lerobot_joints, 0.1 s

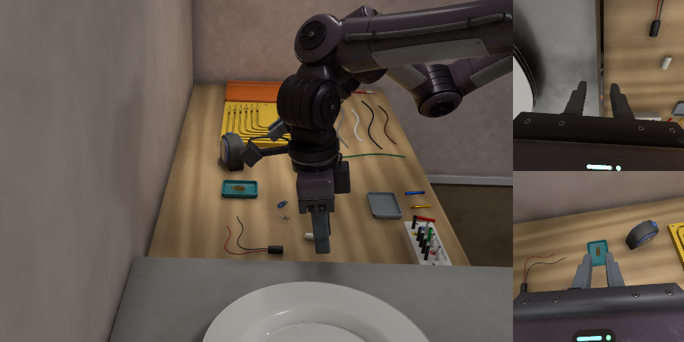R joints 45 16 -28 96 -82 -79 -67, 636 -112 983, 72 -5 -70, -7 -100 -1, 19. L joints 114 15 -133 66 -75 42 -53, 573 188 954, -17 2 -99, -12 -99 0, 34. Torso joints 698. Camera 682 918 1450, -1 -88 -47, -100 0 3
{"right_j1.pos": 44.6, "right_j2.pos": 16.2, "right_j3.pos": -27.6, "right_j4.pos": 96.0, "right_j5.pos": -81.8, "right_j6.pos": -78.5, "right_j7.pos": -66.6, "right_grip.pos": 17, "left_j1.pos": 114.2, "left_j2.pos": 14.8, "left_j3.pos": -133.4, "left_j4.pos": 65.5, "left_j5.pos": -74.8, "left_j6.pos": 42.1, "left_j7.pos": -53.0, "left_grip.pos": 31, "t1.pos": 698.0}

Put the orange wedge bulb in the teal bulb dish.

{"right_j1.pos": 38.5, "right_j2.pos": 8.0, "right_j3.pos": -16.6, "right_j4.pos": 97.5, "right_j5.pos": -82.5, "right_j6.pos": -87.6, "right_j7.pos": -76.3, "right_grip.pos": 17, "left_j1.pos": 114.3, "left_j2.pos": 14.7, "left_j3.pos": -133.4, "left_j4.pos": 65.5, "left_j5.pos": -74.8, "left_j6.pos": 42.1, "left_j7.pos": -53.0, "left_grip.pos": 31, "t1.pos": 698.0}
